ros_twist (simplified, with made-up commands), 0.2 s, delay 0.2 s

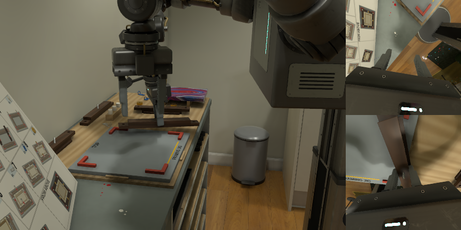R 405 -197 61, -9 -4 -100, 28 -96 1, 29. L 399 235 237, 0 0 -100, -96 -28 0, 62. Base. Camera 301 968 472, 5 -95 -32, -100 -5 1

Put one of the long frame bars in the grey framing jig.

right_twist: {linear: {x: -0.050, y: 0.242, z: 0.005}, angular: {x: -0.09, y: 0.09, z: 1.77}}
right_gripper: {position: 0.000}
left_twist: {linear: {x: 0.000, y: 0.000, z: 0.000}, angular: {x: 0.00, y: 0.00, z: 0.00}}
left_gripper: {position: 0.062}
cmd_vel: {linear: {x: 0.000, y: 0.000}, angular: {z: 0.00}}
